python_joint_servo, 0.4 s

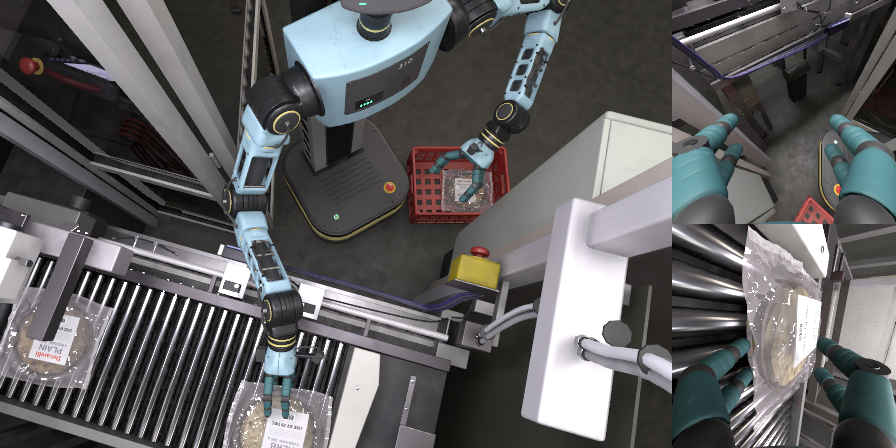R joints 12 33 11 101 4 -65 30, 583 -525 928, 71 -47 -52, 43 -29 85, 68, tips 19 -42 131, 19 42 131, -19 42 131, -19 -43 131. L joints -9 72 -27 132 92 -31 29, 335 108 834, 22 -79 -57, -97 -17 -14, 95, tips 18 55 131, 19 -56 131, -19 -55 131, -19 55 131. Torso joints 656. Camera 525 -363 2010, -20 12 -97, 49 87 1
right.servo_j([0.205, 0.575, 0.187, 1.763, 0.076, -1.130, 0.530])
right.gripper.move(0.068)
right.move_thumb(0.019, -0.042, 0.131)
right.move_index(0.019, 0.042, 0.131)
right.move_middle(-0.019, 0.042, 0.131)
right.move_ring(-0.019, -0.043, 0.131)
left.servo_j([-0.165, 1.256, -0.478, 2.312, 1.601, -0.542, 0.508])
left.gripper.move(0.095)
left.move_thumb(0.018, 0.055, 0.131)
left.move_index(0.019, -0.056, 0.131)
left.move_middle(-0.019, -0.055, 0.131)
left.move_ring(-0.019, 0.055, 0.131)
torso.move(0.656)

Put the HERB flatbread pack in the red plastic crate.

right.servo_j([0.242, 0.581, 0.176, 1.674, 0.053, -1.032, 0.524])
right.move_thumb(0.019, -0.041, 0.131)
right.move_ring(-0.019, -0.040, 0.132)
left.servo_j([-0.160, 1.251, -0.480, 2.309, 1.598, -0.546, 0.510])
left.gripper.move(0.094)
left.move_index(0.019, -0.055, 0.131)
left.move_middle(-0.019, -0.055, 0.132)
